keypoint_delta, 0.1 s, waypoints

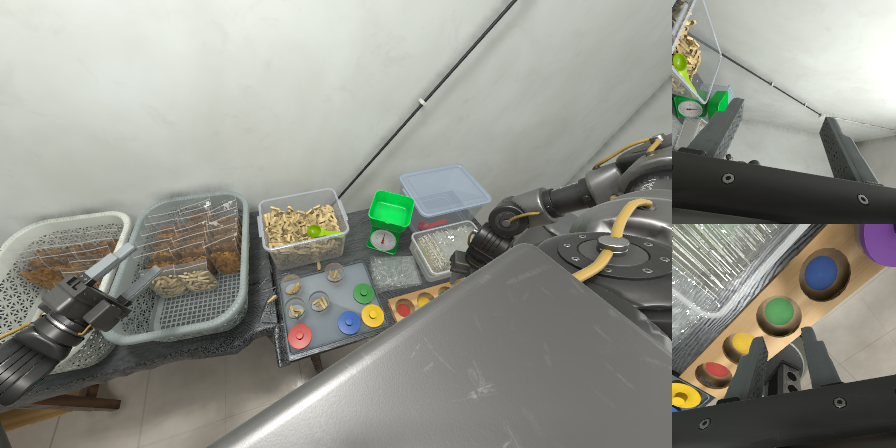R 384 724 340, -1 100 -5, 97 -1 -25, 34. L -375 427 241, 49 0 87, 0 -100 0, 75. Base. Head -30 52. Camera 839, 0 79 62, 100 0 0

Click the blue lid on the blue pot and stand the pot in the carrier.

R421501481499501499499501499 L499501500500500501501500499 B501500500 E503496
